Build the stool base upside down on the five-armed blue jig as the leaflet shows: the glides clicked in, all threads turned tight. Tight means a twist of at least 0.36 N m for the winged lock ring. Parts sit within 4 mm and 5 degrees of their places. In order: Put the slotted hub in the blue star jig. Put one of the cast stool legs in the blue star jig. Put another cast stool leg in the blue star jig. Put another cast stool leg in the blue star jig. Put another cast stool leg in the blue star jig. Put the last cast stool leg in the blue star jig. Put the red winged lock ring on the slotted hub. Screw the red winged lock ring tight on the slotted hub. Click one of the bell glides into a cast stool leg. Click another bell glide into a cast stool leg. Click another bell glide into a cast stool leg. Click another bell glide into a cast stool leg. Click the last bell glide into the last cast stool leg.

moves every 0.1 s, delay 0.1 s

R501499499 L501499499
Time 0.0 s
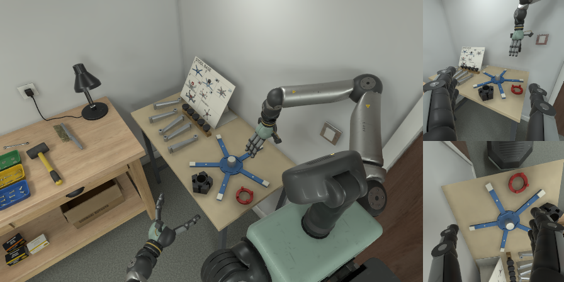C548 R561727443501600499412500452126t500425645i523574647m500574647r477574647e628631421 L469718360543507590589513456126t500576645i523426647m500426647r477426647e480735236

R501497499 L501497499
R501490500e499491500 L501490499e499491501
R501481500e499482500 L501482499e499482501
R501476499e499478500 L501476499e498478501
R502475498e500478499 L502475499e497479501
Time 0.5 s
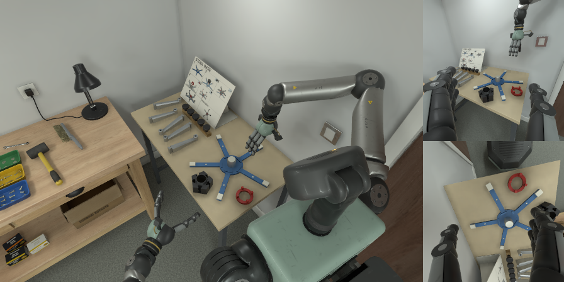C548 R561720443501600499412500452126t500425645i523574647m500574647r477574647e628624421 L469711360543507590589513456126t500576645i523426647m500426647r477426647e480729236

R501477499e499479499 L502476499e498480501
R501480500e499480501 L501479499e499480501
R501484499e499483502 L500484500e501480501
R501490499e499487502 L501490500e501484500
hold
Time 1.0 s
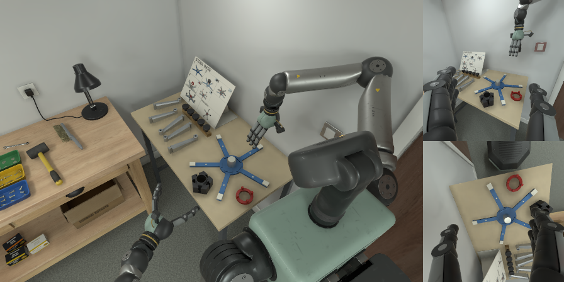C548 R561710443501600499412500452126t500425645i523574647m500574647r477574647e628614421 L469701360543507590589513456126t500576645i523426647m500426647r477426647e480718236

L501499499
hold
hold
hold
B500501498
B500505494
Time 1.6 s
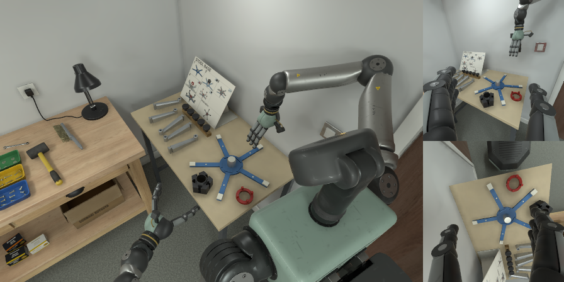C548 R561710443501600499412500452126t500425645i523574647m500574647r477574647e628614421 L469701360543507590589513456126t500576645i523426647m500426647r477426647e480718236

B501510488
B501514482
B502519477
B502524471
B503528465
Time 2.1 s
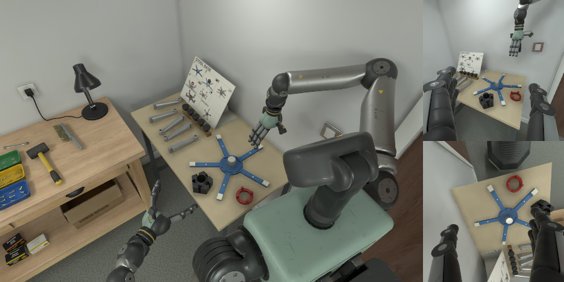C548 R563710440501600499409500458126t500425645i523574647m500574647r477574647e629614413 L467701364549508587586513451126t500576645i523426647m500426647r477426647e467718240

B503531459
B504536454
B504540449
B505544445
B506548440
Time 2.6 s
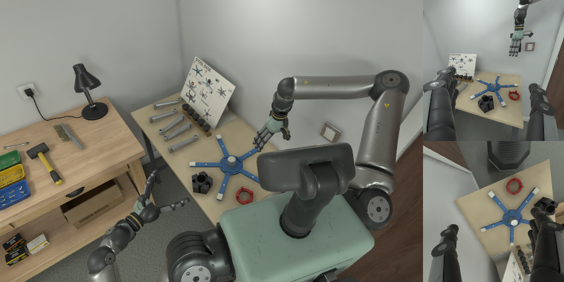C548 R569710433501600499403500474126t500425645i523574647m500574647r477574647e628614394 L460701374563508577576513437126t500576645i523426647m500426647r477426647e438718252

B506551436
B507553432
B507555430
B508559425
B508561423
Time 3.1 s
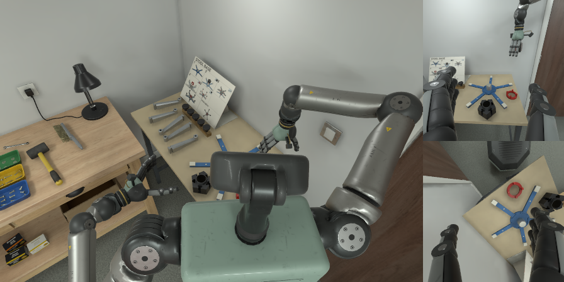C548 R573710420500600499400500499126t500425645i523574647m500574647r477574647e621614367 L454701391580507559558513419126t500576645i523426647m500426647r477426647e400718280

B509562421
B509563419
B509566416
B509566416
B510566416
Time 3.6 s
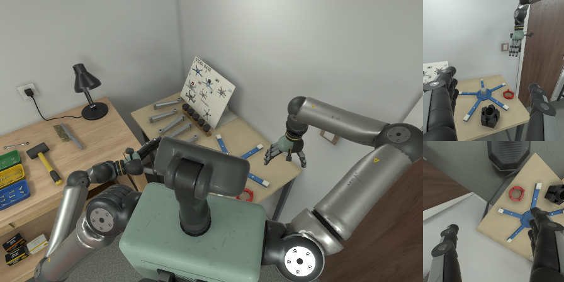C548 R575710404500600499405500530126t500425645i523574647m500574647r477574647e604614339 L452701413595507532531513406126t500576645i523426647m500426647r477426647e367718324

B510567414
B509567414
B509566416
B509566416
B509565418
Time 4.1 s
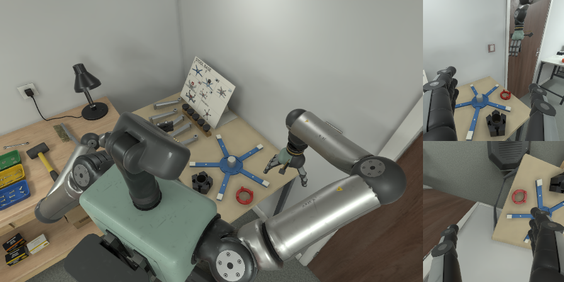C548 R571710388500600499419500559126t500425645i523574647m500574647r477574647e578614316 L457701435600507500499513401126t500576645i523426647m500426647r477426647e349718378

B509563420
B509561423
B508559425
B507556428
B507554431
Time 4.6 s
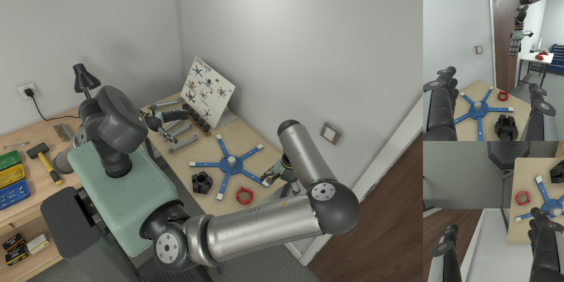C548 R563710375499600499440501580126t500425645i523574647m500574647r477574647e549614304 L469701454595507470470513406126t500576645i523426647m500426647r477426647e348718430

B507551435
B506548439
B505544444
B504541448
B504538452
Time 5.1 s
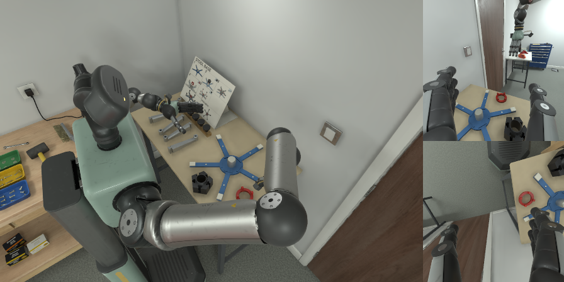C548 R555710366499600499460501592126t500425645i523574647m500574647r477574647e525614301 L481701465586507449448513415126t500576645i523426647m500426647r477426647e357718468

B503533458
B503529463
B502525469
B502520475
B501515480
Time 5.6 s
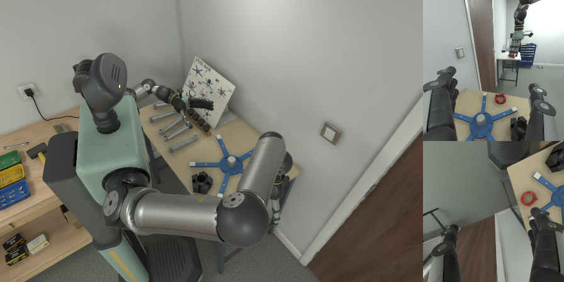C548 R548710362499600499474501597126t500425645i523574647m500574647r477574647e511614301 L490701470577507437437513424126t500576645i523426647m500426647r477426647e367718490

B501511486
B501506492
R499499498
hold
hold
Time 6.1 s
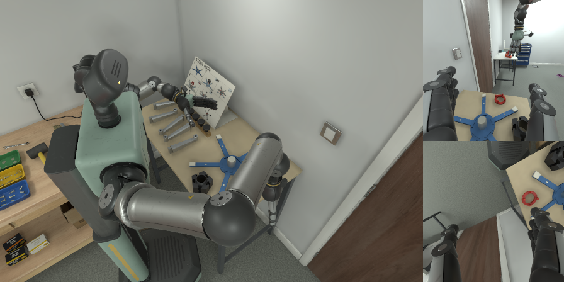C548 R547710361499600499477501597126t500425645i523574647m500574647r477574647e508614301 L492701471575507434434513426126t500576645i523426647m500426647r477426647e369718494

hold
hold
R493498492
R486496481500501500500
R478495468500502500500
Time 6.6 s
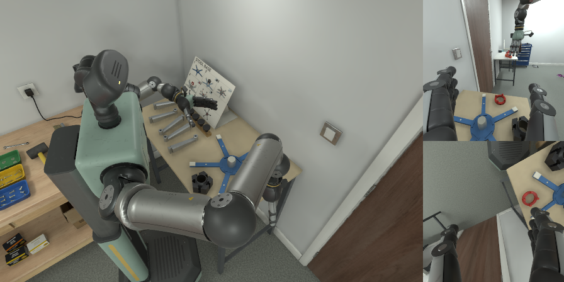C548 R545710359499600499478501597126t500425645i523574647m500574647r477574647e506614297 L492701471575507434434513426126t500576645i523426647m500426647r477426647e369718494

R472494460500502500500e474500462
R469495456500502500500e468498461
R468496454500502500500e462495463
R468498455500503500500e458494466
R468500456e456495470
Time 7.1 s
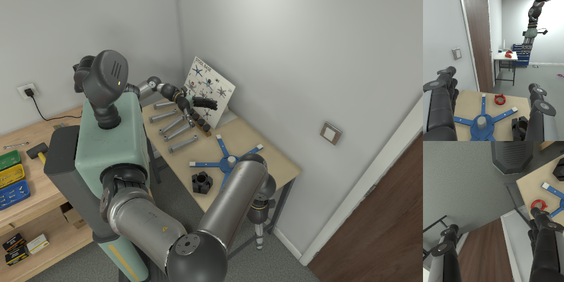C548 R530707336500600500482500598126t500425645i523574647m500574647r477574647e487613276 L492701471575507434434513426126t500576645i523426647m500426647r477426647e369718494

R468501456499502501500e455498472
R469502457499502501500e455500475
R470504458499502501500e454500479
R472505460499502500500e454499484
R478504469499502500500e463495492
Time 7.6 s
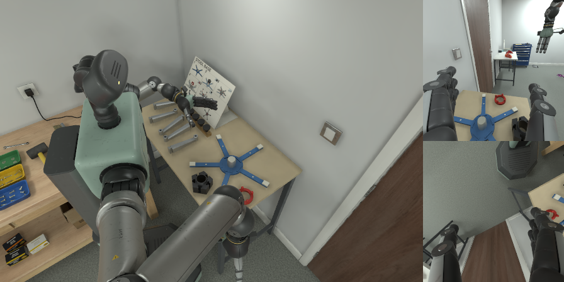C548 R513709313499600500486500599126t500425645i523574647m500574647r477574647e461614262 L492701471575507434434513426126t500576645i523426647m500426647r477426647e369718494

R484502479e475495497
R491501489499501501500e488497499
hold
hold
R500500500500500500500
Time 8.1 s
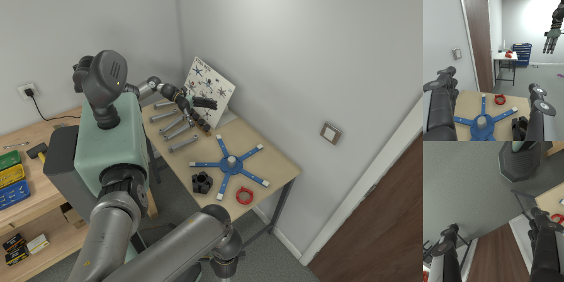C548 R508710306499600500487500599126t500425645i523574647m500574647r477574647e454613262 L492701471575507434434513426126t500576645i523426647m500426647r477426647e369718494

hold
hold
hold
L500499498500501499500
L502499496
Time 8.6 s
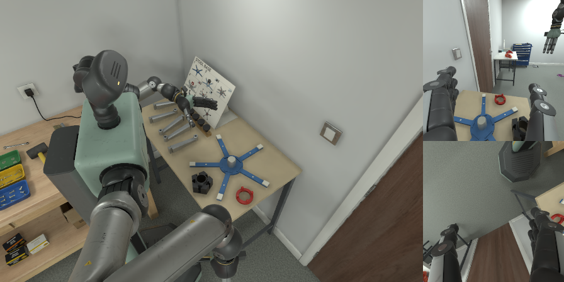C548 R508710305499600500487500599126t500425645i523574647m500574647r477574647e454613262 L492701471575507434434513426126t500576645i523426647m500426647r477426647e370718494

L504498494500502498500
L506497491500503497500
L507496489500503496500
L508496487500504496500e514509500
L509496484500505495500
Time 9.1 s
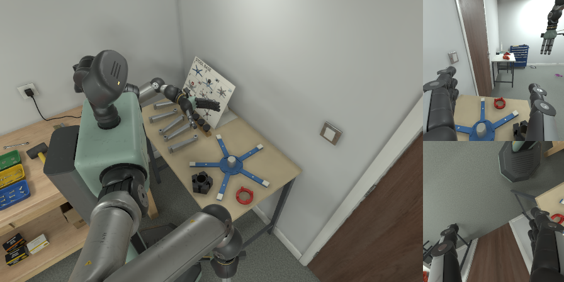C548 R508710305499600500487500599126t500425645i523574647m500574647r477574647e454613262 L496700466572504431431516429126t500576645i523426647m500426647r477426647e375721496

L511495481500505494500
L511494479500505494500
L511493476500506494500
L511493474501508493500
L512492471502508492500
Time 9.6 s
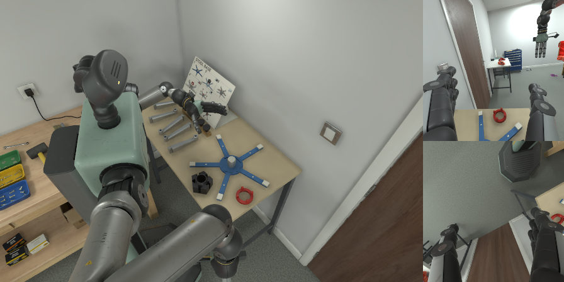C548 R508710305499600500487500599126t500425645i523574647m500574647r477574647e454613261 L502697454564496423426524437126t500576645i523426647m500426647r477426647e387725498

L512492469502508492500
L510492466502509492500
L509492464503510492500
L508492463504510491500
L506493461504510491500e537500507
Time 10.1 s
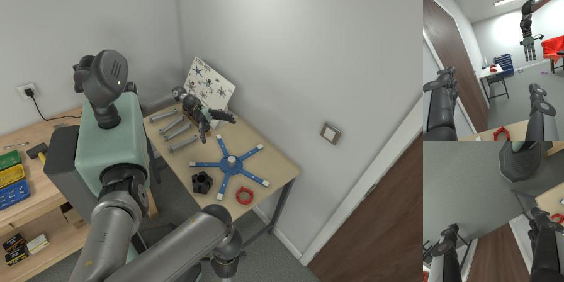C548 R508710305499600500487500599126t500425645i523574647m500574647r477574647e454613261 L509693435549491413421539452126t500576645i523426647m500426647r477426647e406728501

L503495460505510491500e536496509
R498499500 L501497459506511490500e538494509
L499499459507511490500e539491508
L497502460508511490500e539488508
L495505461509511490500e539485508
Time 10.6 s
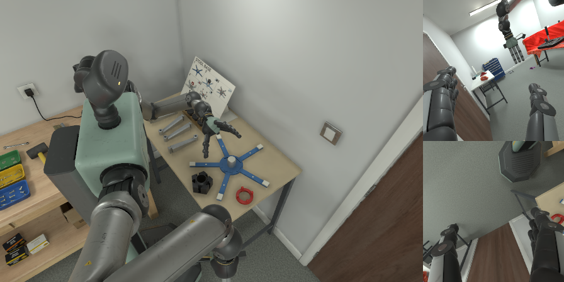C548 R508710305499600500487500599126t500425645i523574647m500574647r477574647e454613261 L510692412528494404422557474126t500576645i523426647m500426647r477426647e426724505

L493509463510511490500e539483508
L492513466511511490500e537480508
L491517470512510490500e536477508
L490520475513510490500e534475508
L490524479514510490500e533473507
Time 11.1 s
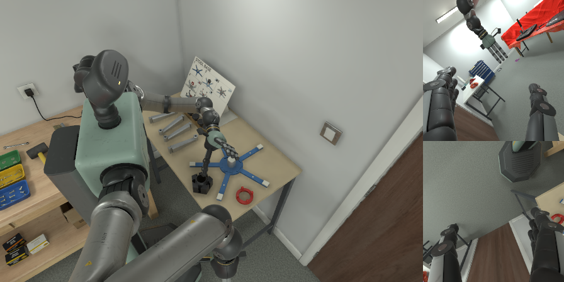C548 R508710305499600500487500599126t500425645i523574647m500574647r477574647e454613261 L506699393508511401432573502126t500576645i523426647m500426647r477426647e446713509

L491526483514510489500e532472506
L491526487514510488500e531471504
L491524490515511486500e531470501
L491522492515512484500e531469498
L491520494515513483500e531468496
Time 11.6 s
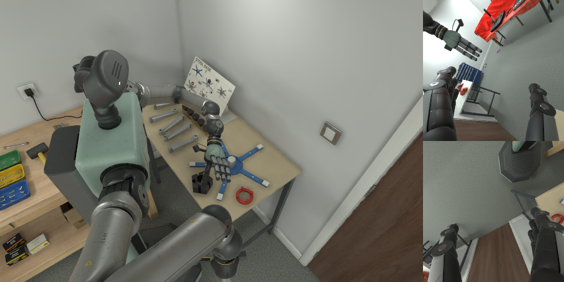C548 R508710305499600500487500599126t500425645i523574647m500574647r477574647e453613261 L502714385494537407455582535126t500576645i523426647m500426647r477426647e463698511

L492518498516514483500e531467493
L494517501516515482500e531465490
L496517504516516481500e528464489
L498516508517516481500e526463488
L500515512517516482500e523461488
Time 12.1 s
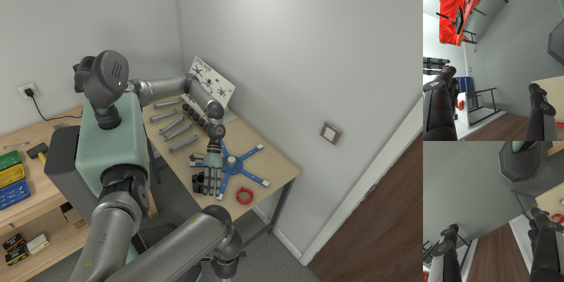C548 R508710305499600500487500599126t500425645i523574647m500574647r477574647e453613261 L499725385488565425497575566126t500576645i523426647m500426647r477426647e478679506

L502514516517516483500e520462487
L505512520517515484500e517461487
L507511522517514485500e515463486
L509508524516514486500e512466487
L511506526516513487500e509466487
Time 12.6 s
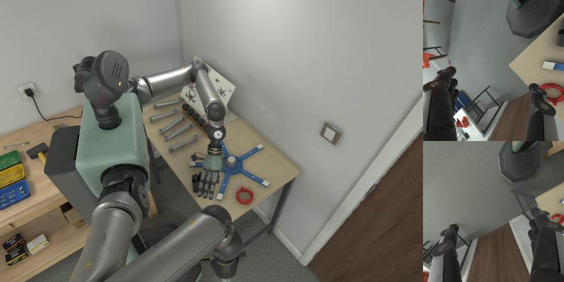C548 R508710305499600500487500599126t500425645i523574647m500574647r477574647e453613261 L503733395494588452538546580126t500576645i523426647m500426647r477426647e486659499

L512504526516512488500e508466486
L513502527515511489500e505469487
L513499526514509490500e503471489
L512498526513508491500e502474488
L512497525512508492500e501476489
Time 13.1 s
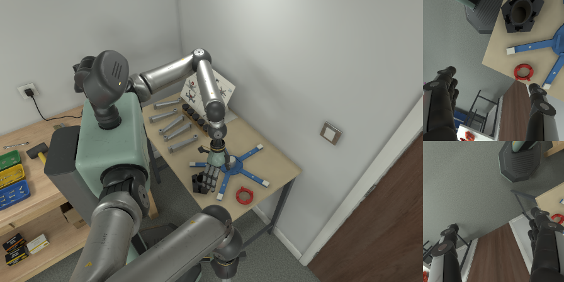C548 R508710305499600500487500599126t500425645i523574647m500574647r477574647e453613261 L510734409506597478561514578126t500576645i523426647m500426647r477426647e488642493

L511496523512507493500e501479490
L510495520510506494500e500482490
L508495517508505495500e499484492
L506495515507504496500
L505495512506503497500
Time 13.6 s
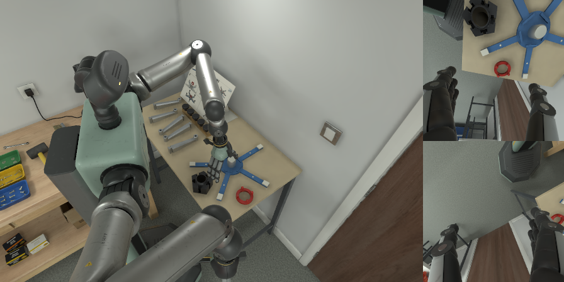C548 R508710305499600500487500599126t500425645i523574647m500574647r477574647e453613261 L517732421516599495571492570126t500576645i523426647m500426647r477426647e488633489

L503496509504502498500
L502498506503501498500
L500499503
hold
hold
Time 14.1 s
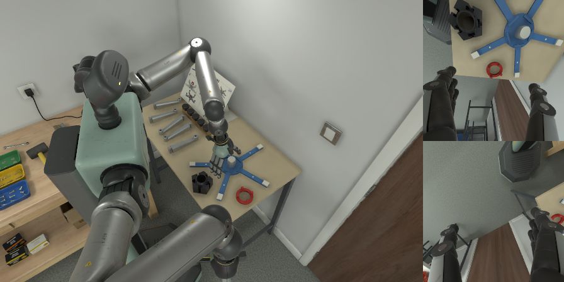C548 R508710305499600500487500599126t500425645i523574647m500574647r477574647e453613261 L519731424519598501572486568126t500576645i523426647m500426647r477426647e488631488

hold
hold
L498499501
L497499501
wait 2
L492505503t500499500i500501500m500501500r500501500
L483513505t500496500i500504500m500504500r500504500e500505504
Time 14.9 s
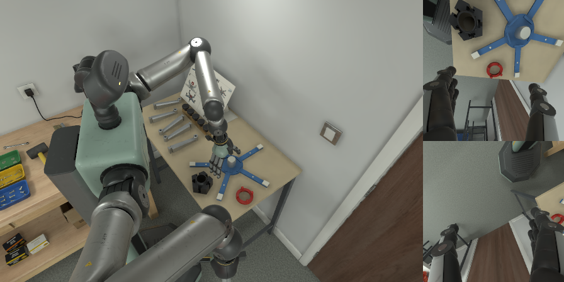C548 R508710305499600500487500599126t500425645i523574647m500574647r477574647e453613261 L518731424519598501572486568126t500576645i523426647m500426647r477426647e488632489

L474521507t500491504i500504502m500504502r500504502e501510504
L468526508t500499500i500501500m500501500r500501500e502516507
L464530509499500500500t500497501i500502500m500502500r500502500e502520507
L463532509t500486503i500508502m500508502r500508502
L462533509t500502498i500499499m500499499r500499499
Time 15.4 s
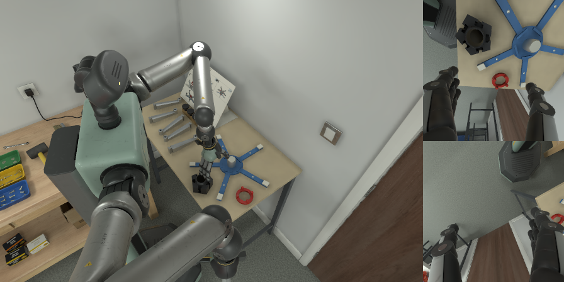C548 R508710305499600500487500599126t500425645i523574647m500574647r477574647e453613261 L502745428519598500572486568121t500570647i523431647m500431647r477431647e489640492

L463533509t500499500i500501500m500501500r500501500
L469533507t500507497i500497498m500497498r500497498
L476533505
L486527503i500498499m500498499r500498499
L494518502
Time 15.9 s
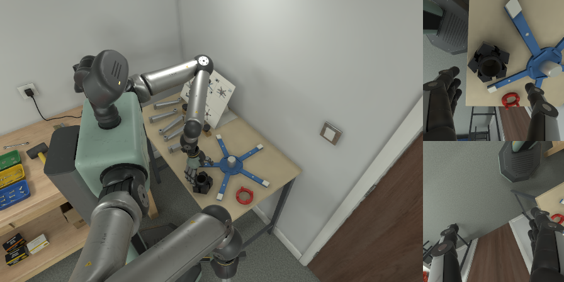C548 R508710305499600500487500599126t500425645i523574647m500574647r477574647e453613261 L486763431518598501572486568121t500570646i523431647m500431647r477431647e491656492

L498509501
hold
hold
hold
L497506500e501504500
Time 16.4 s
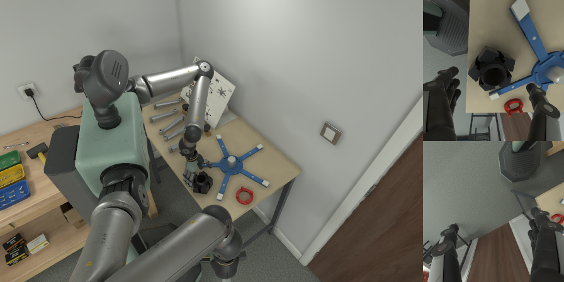C548 R508710305499600500487500599126t500425645i523574647m500574647r477574647e453613261 L486767432518598501572486568123t500571645i523430646m500430646r477430646e491658492

Re501500501 L497514500499499500500e500509499
L497520499
L497523499
L499522500
L500523500t500497500i500502500m500502500r500502500
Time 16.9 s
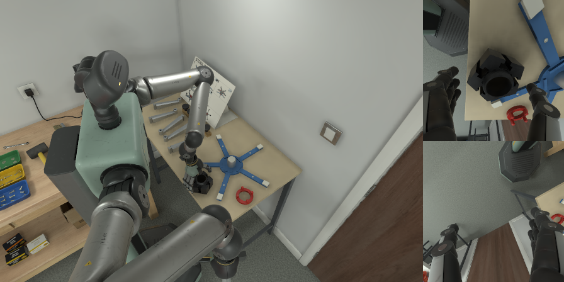C548 R508710305499600500487500599126t500425645i523574647m500574647r477574647e453613262 L485778431518598500572486569123t500571645i523430646m500430646r477430646e491667491

L500519500t500494500i500506500m500506500r500506500
L500513501t500491500i500509500m500509500r500509500e495514505
L500506501t500490500i500510500m500510500r500510500e495510506
Li500510500m500510500r500510500
Lt500506500i500511500m500511500r500511500
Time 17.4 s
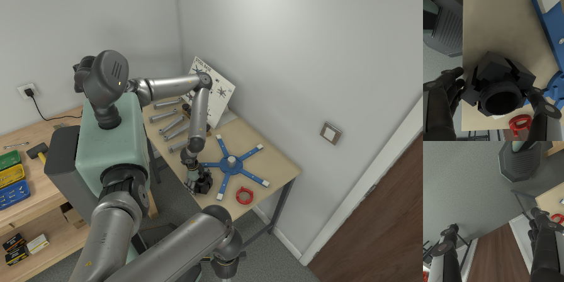C548 R508710305499600500487500599126t500425645i523574647m500574647r477574647e453613262 L486784431518598500572486568103t500562645i523442647m500440646r477442647e489673492

Lt500507500i500511500m500500501r500511500
Li500511500m500499500r500511500
Li500511500r500511500
Lt500489501i500502500m500504500r500502500
Lt500474502i500506500m500511501r500506500
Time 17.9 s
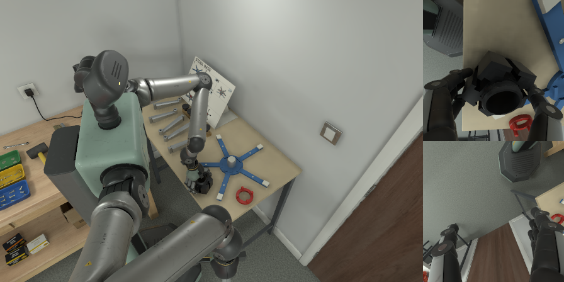C548 R508710305499600500487500599126t500425645i523574647m500574647r477574647e453613262 L486784431518598500572486568109t500569645i523455647m500441646r477457647e489673492

Lt500461501i500513499m500518501r500511499
Lt500462499i500519498m500522501r500515498
Lt500463498i500524497m500529500r500519498
L498500501500500500500t500462497i500525497
hold
hold
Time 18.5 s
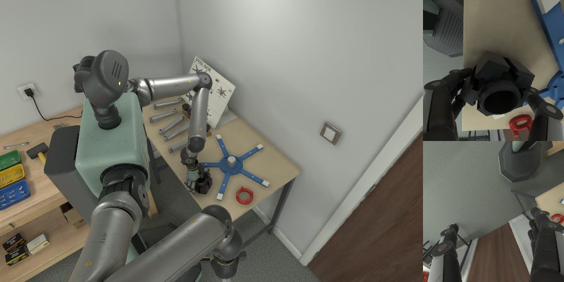C548 R508710305499600500487500599126t500425645i523574647m500574647r477574647e453613262 L486784431518598500572487568100t500559645i523455647m500441646r477457647e489673492

L499493501
L499484501
L499472500
L501462502
L509458509500501499500
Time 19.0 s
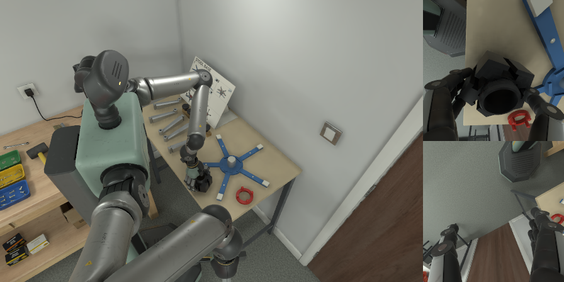C548 R508710305499600500487500599126t500425645i523574647m500574647r477574647e453613262 L486775431518598500572487568100t500559645i523455647m500441646r477457646e489665493

L519462517500502498500e488464522
L530475525500502498500e481472528
L537488530500503498500e477485530
L540495533500504498500e476491528
L539498533500504498500
